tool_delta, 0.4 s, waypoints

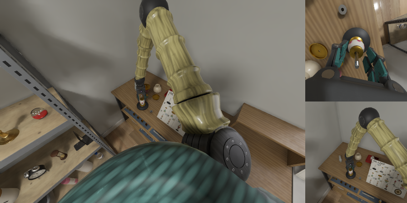R -108 753 683, 0 100 0, -99 0 -16, 54. Base. Head -39 50. Camera 878, 0 76 65, 100 0 0

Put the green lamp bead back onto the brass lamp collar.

R500500483500500500499 B500500500 E500500
